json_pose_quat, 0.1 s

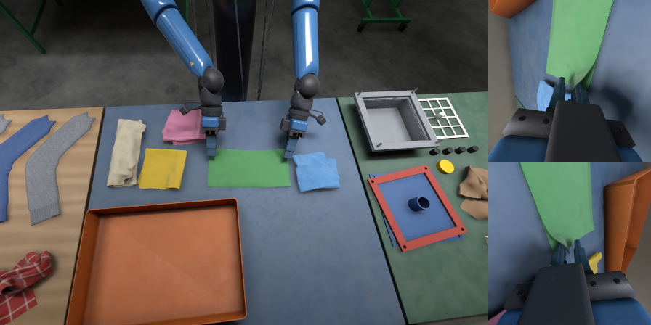R 416 -63 30, 68 -1 -73, 73 0 68, 20. L 417 196 29, 70 -16 -70, -71 0 -71, 20. Base. Camera 738 10 704, -39 5 -92, 0 100 6
{"right": {"position": [0.416, -0.063, 0.030], "rotation": [0.261, 0.659, 0.657, 0.257], "gripper": 0.020}, "left": {"position": [0.417, 0.196, 0.029], "rotation": [0.219, -0.629, 0.673, -0.321], "gripper": 0.020}, "base": [0.000, 0.000, 0.000]}

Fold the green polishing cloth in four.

{"right": {"position": [0.413, -0.062, 0.032]}, "left": {"position": [0.414, 0.196, 0.032], "rotation": [0.206, -0.634, 0.679, -0.309]}}
